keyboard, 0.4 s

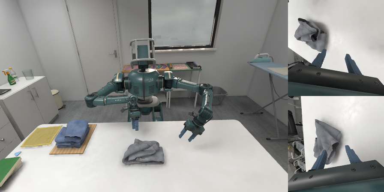R -90 674 800, 2 88 -48, -40 45 80, 59. L 236 664 680, -46 89 1, 89 46 0, 61. Base. Camera 803, -2 46 89, 100 4 0

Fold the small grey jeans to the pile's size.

R> d6 f17 s1 k7 e11 l3
